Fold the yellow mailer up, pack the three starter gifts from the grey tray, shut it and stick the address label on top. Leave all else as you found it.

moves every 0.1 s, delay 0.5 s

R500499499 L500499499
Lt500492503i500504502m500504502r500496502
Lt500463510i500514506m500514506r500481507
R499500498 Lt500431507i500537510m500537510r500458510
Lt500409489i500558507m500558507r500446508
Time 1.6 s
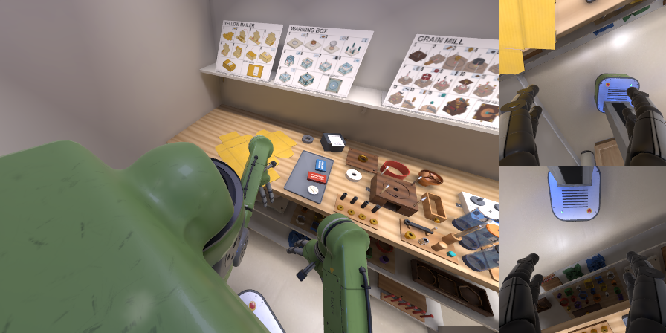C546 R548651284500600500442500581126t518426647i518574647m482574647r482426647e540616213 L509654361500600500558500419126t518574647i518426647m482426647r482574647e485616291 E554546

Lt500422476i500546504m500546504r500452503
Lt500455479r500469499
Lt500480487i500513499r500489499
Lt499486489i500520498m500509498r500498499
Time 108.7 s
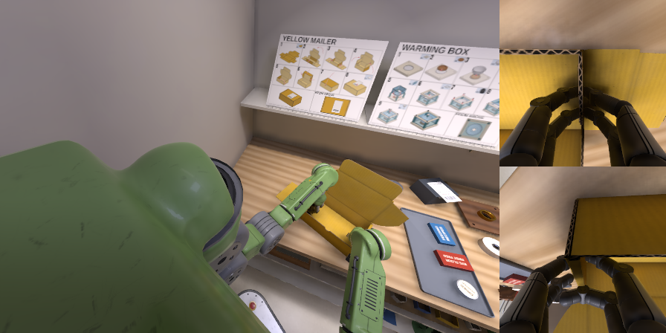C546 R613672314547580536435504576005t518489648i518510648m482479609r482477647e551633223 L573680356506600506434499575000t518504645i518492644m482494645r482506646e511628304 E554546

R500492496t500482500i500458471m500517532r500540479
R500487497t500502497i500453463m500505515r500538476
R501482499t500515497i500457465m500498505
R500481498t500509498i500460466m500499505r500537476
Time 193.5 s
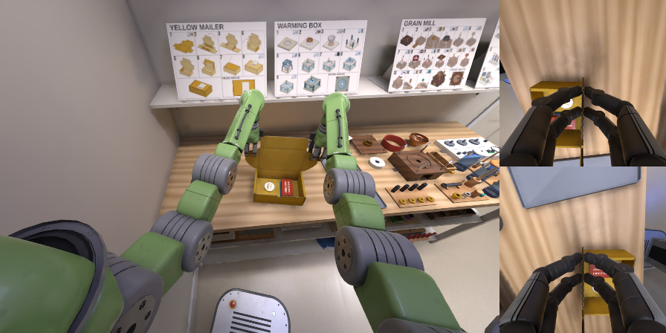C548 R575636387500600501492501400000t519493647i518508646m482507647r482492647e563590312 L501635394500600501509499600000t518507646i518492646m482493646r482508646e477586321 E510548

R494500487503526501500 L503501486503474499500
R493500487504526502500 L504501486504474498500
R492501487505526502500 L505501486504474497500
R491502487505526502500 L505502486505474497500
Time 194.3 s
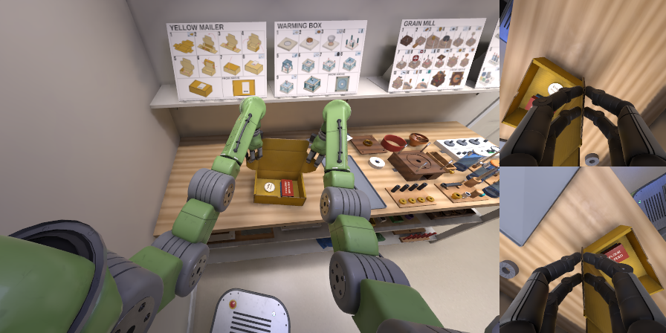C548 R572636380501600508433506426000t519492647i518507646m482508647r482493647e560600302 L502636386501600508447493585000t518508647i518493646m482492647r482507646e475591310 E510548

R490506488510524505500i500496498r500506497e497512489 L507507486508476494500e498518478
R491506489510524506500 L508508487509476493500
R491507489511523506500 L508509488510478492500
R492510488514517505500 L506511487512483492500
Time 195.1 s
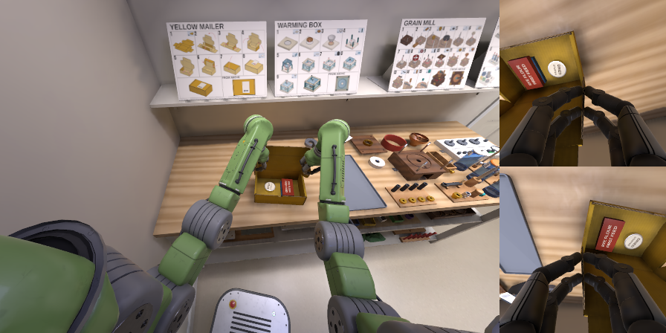C548 R565639371502596529400505493000t519493647i518508646m482508647r482493647e556615285 L508638377502596529403495524000t518508646i518493646m482492647r482508646e473602292 E510548

R499520486521499498500 L498523487522500499500
R499521488522500498500 L498524489522500499500
R499520490521500498500 L498523491520501499500
R499512494513500498500 L499516494513501499500
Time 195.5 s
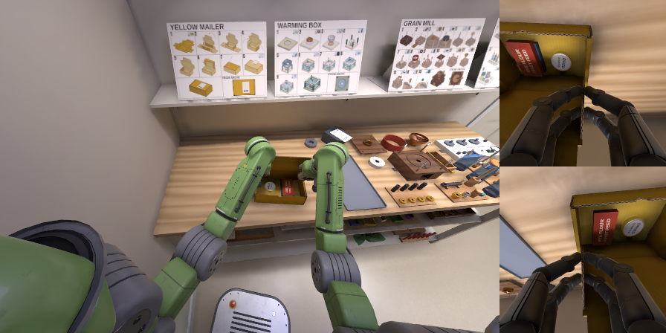C548 R562644367504587549401498512000t519493647i518508646m482507647r482492647e553628269 L510643372504587549400502505000t518508646i518493646m482492646r482507646e469613278 E510548

hold
hold
hold
R500500499
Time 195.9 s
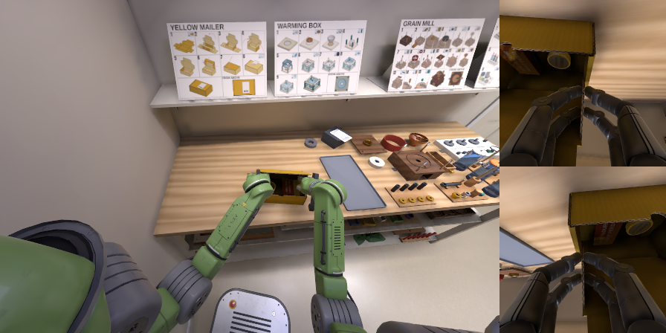C548 R562652362506568573401496511000t519493647i518508646m482507647r482492647e551640246 L509651367506568573400503505000t518508646i518493646m482492646r482507646e460625261 E510548

L499502499
hold
R499500500
hold
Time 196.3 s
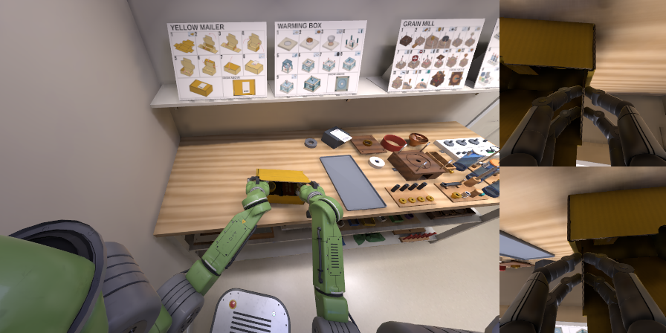C548 R562655361507559580401497511000t519493647i518508646m482507647r482492647e550642238 L509654366507559581400504506000t518508646i518493646m482492646r482507646e456628256 E510548

L499502499500500501500r500496498
hold
hold
Rt500503499i500498499m500496498r500504499 Lt500498499i500502499m500504499r500498499
Rt500501500i500499500m500499500r500501500 Lt500499500i500501500m500500501r500499500
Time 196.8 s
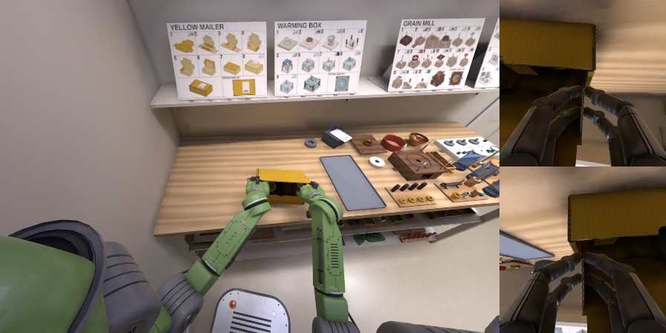C548 R562655361507559580401497511000t519493647i518508646m482507647r482492647e550642238 L509654366507559581400504506000t518508646i518493646m482492646r482507646e456628256 E510548

R500499499t500499500i500501500m500501500r500499500 Lt500501500i500499500m500499500r500501500
Rt500498500i500502500m500502500r500498500 Lt500502500i500498500m500498500r500502500
Rt500498500i500503500m500502500 Lt500502500i500497500m500498499r500503500
Rt500498500i500503500m500503500r500497500 L499500500t500503500i500496500m500497500r500503500
Rt500492499i500509500m500509499r500492499 Lt500508500i500491500m500492500r500509500
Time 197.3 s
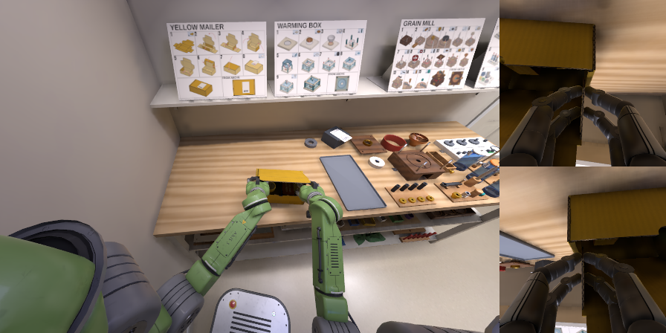C548 R562655361507559580401497511000t519493647i518508646m482507647r482492647e550642238 L509654366507559581400503506000t518508646i518493646m482492646r482507646e456628256 E510548

Rt500487499i500513500m500514499r500486498 Lt500513500i500486500m500487500r500513500
Rr500488499 Lt500516500i500483500m500483500r500518500
Rr500493500 Lt500515500i500483501m500484500r500517501
Li500489500m500489500r500512500
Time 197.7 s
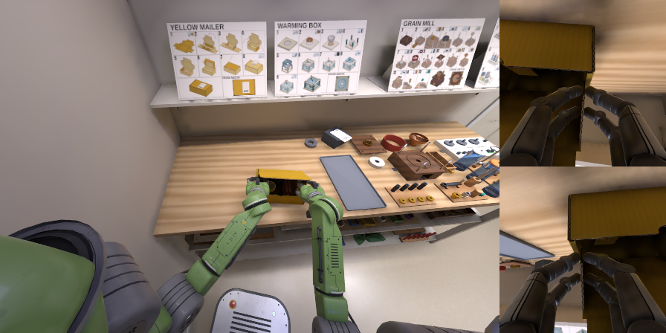C548 R562655361507559580401497511004t519490647i518510646m482509647r482489648e550642238 L509655366507559581400503506003t518511647i518491646m482490647r482509646e456628256 E510548

Lr500506500
hold
Rr500501500 Li500499500
hold
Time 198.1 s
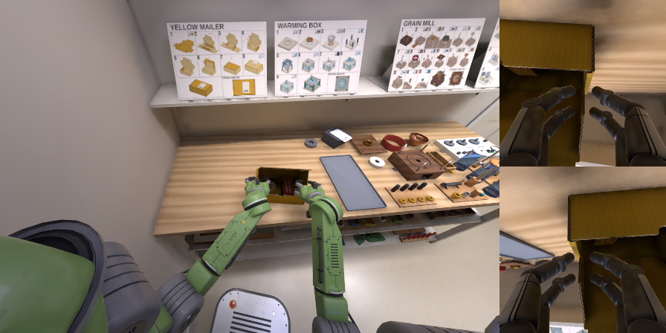C548 R562655361507559580401497511029t519478646i518522646m482522646r482477646e550642238 L509655366507559581400503506034t518526647i518476646m482475647r482524646e456628256 E510548

hold
R499492496498499499500 L499493496498501501500
R500480490493498498500e501497510 L498481491493502502500
R501470487486498499500e503493527 L496470487487501503500
R504464486480499501500 L494465487481501503500
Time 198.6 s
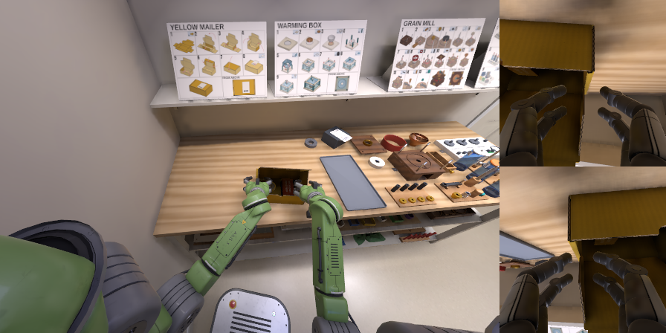C548 R562655361507559580401497511031t519477646i518524646m482524646r482476646e550642238 L509655366507559581400503506049t518533647i518468646m482467647r482533647e456628256 E510548

R516467489479499501500 L485468491480501503500
R534479494482500501500 L470478498483501502500e506491518
R540486497487497499500e510488523 L461489507486499499500e502497518
R533489499490491495500e509492514 L462496516487497496500e501497523
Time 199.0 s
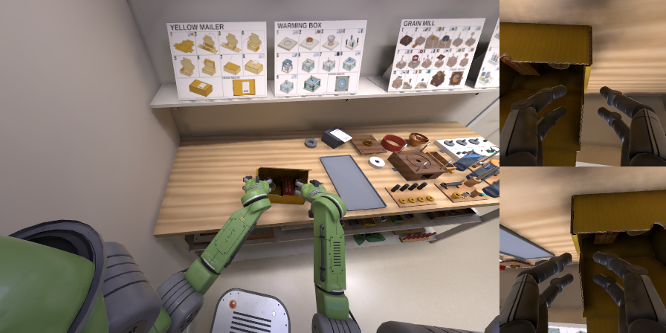C548 R562650358507564576400499509031t519477646i518524646m482524646r482477646e551642239 L509650363507564576400501508049t518533647i518467646m482467647r482533647e456627256 E510548

R519489501492484491500 L471502527487495490500
R505488502494478487500 L482507539487492484500
R497486503496474485500 L489509547487490480500
R495487503496472484500 L491510550487489479500
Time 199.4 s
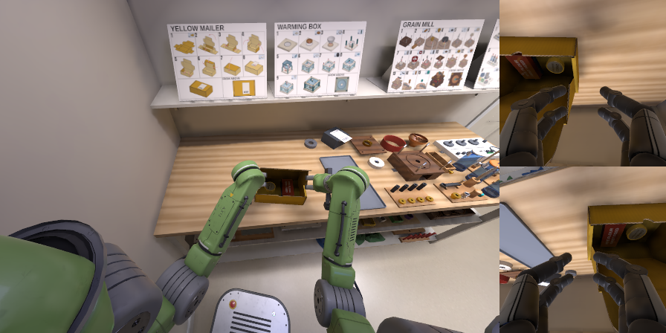C548 R572641354505582557400500508031t519477646i518524646m482524646r482477646e554635256 L500640360506581558400501509049t518533647i518467646m482467647r482533647e460620263 E510548

R494487503497472484500 L496512548487489480500
R494486503497472484500 L503515545486489480500
R495486502497472485500 L510518543485489480500e496482554
R496486502497471485500 L516520541484489481500e497479556
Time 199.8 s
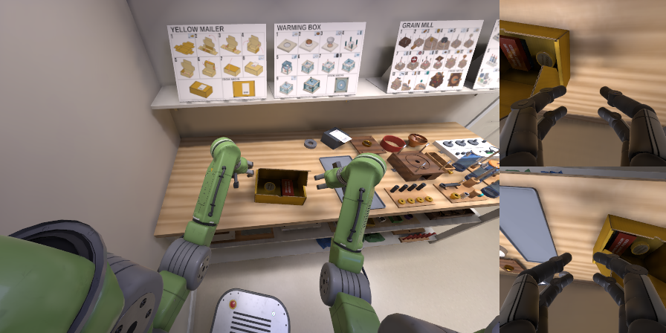C548 R578637354504586550403515481031t519477646i518524646m482524646r482477646e559631264 L490643374517589542402519498049t518533647i518467646m482467647r482533647e460617276 E510548

R496487502497471485500 L515516531488491485500
R495486503497472486500e500489511 L508506514495495493500
R495486501497472486500
R495486499497472486500 L501498497
